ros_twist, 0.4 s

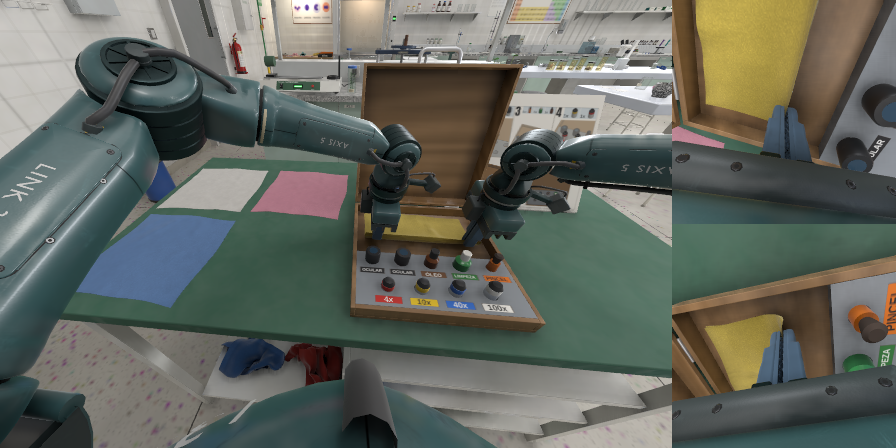R 495 -249 839, 15 1 -99, -99 -2 -15, 2. L 498 -48 839, 17 1 -99, -99 0 -17, 2. Base. Head 6 40. Camera 114 8 1182, 76 8 -64, 10 -100 0

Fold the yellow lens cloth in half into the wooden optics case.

right_twist: {linear: {x: -0.016, y: 0.000, z: -0.015}, angular: {x: 0.00, y: 0.05, z: 0.00}}
right_gripper: {position: 0.004}
left_twist: {linear: {x: -0.016, y: 0.001, z: -0.014}, angular: {x: 0.01, y: 0.06, z: 0.01}}
left_gripper: {position: 0.005}
cmd_vel: {linear: {x: 0.000, y: 0.000}, angular: {z: 0.000}}
head: {pan: 0.00, tilt: 0.00}
